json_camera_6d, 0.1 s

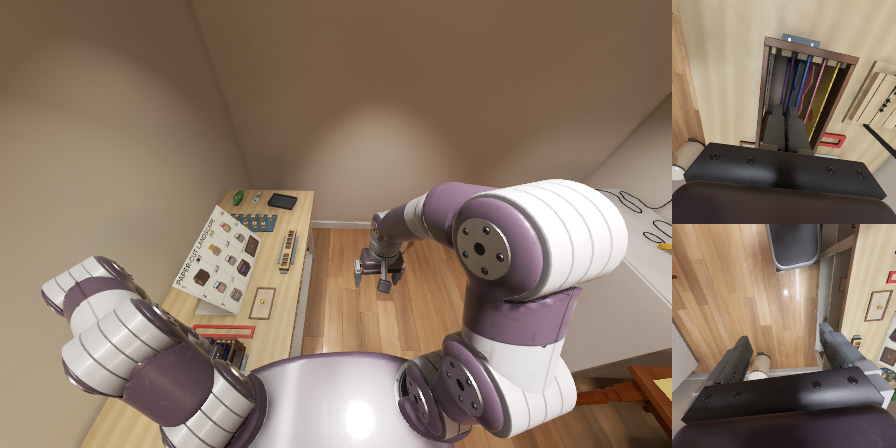R 111 156 625, 0 68 73, -100 5 -4, 94. L -396 456 737, 0 68 73, -100 -2 2, 8. Base. Camera 991, 0 -68 -73
{"right": {"position": [0.111, 0.156, 0.625], "rotation": [0.063, 0.732, -0.679, -0.998, 0.046, -0.042], "gripper": 0.094}, "left": {"position": [-0.396, 0.456, 0.737], "rotation": [-0.031, 0.734, -0.679, -1.000, -0.024, 0.019], "gripper": 0.008}, "base": [0.000, 0.000, 0.000]}

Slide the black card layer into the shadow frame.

{"right": {"position": [0.112, 0.156, 0.624], "rotation": [0.063, 0.732, -0.678, -0.998, 0.045, -0.043], "gripper": 0.094}, "left": {"position": [-0.418, 0.439, 0.718], "rotation": [-0.031, 0.733, -0.679, -1.000, -0.023, 0.021], "gripper": 0.011}, "base": [0.000, 0.000, 0.000]}
